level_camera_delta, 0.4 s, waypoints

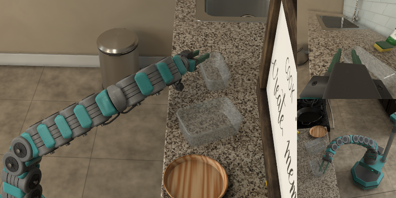R 156 1131 1443, 56 31 77, 82 -7 -57, 32. Camera 2108, -2 68 73, 100 4 0

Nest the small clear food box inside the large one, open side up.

R500500500500500500491
